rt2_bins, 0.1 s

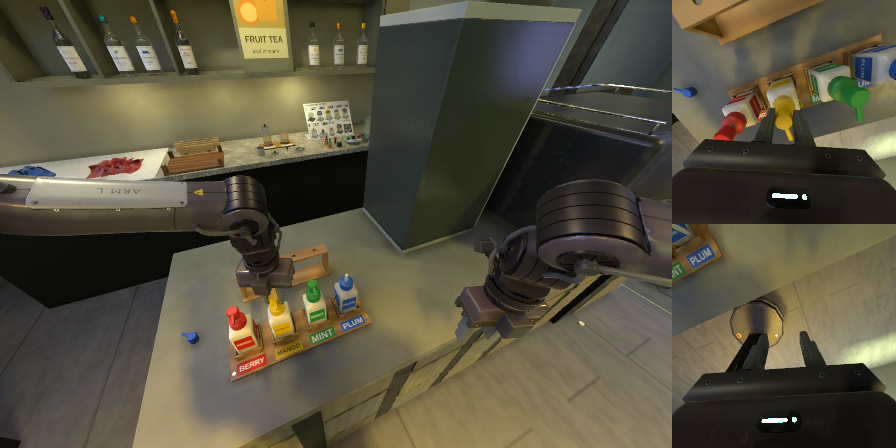R 341 -263 221, 0 0 -100, 9 -100 0, 44. L 450 147 169, 0 -1 -100, -3 -100 1, 24. Base. Camera 142 -1 645, 78 0 -63, 0 -100 0

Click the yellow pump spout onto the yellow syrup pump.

0 128 128 128 128 128 128 152 128 128 128 128 128 128 158 128 128 128
